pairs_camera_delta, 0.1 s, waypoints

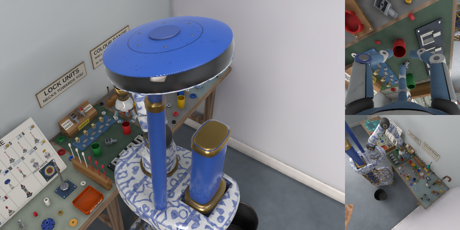R -234 19 1737, 1 70 71, 3 71 -70, 40, tips 0 -31 145, 23 13 145, -23 13 145. Base. Camera 1376, 0 -69 -72

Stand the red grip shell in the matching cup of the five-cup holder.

position x=-6 y=+10 z=+17 rotation rx=+0.8 ry=-1.6 rz=-0.7 grip=+13 thumb thumb_x=+0 thumb_y=-3 thumb_z=+1 index index_x=+7 index_y=+4 index_z=+1 middle middle_x=-7 middle_y=+4 middle_z=+1 | base forward=+0 left=+0 turn_left=+0.0
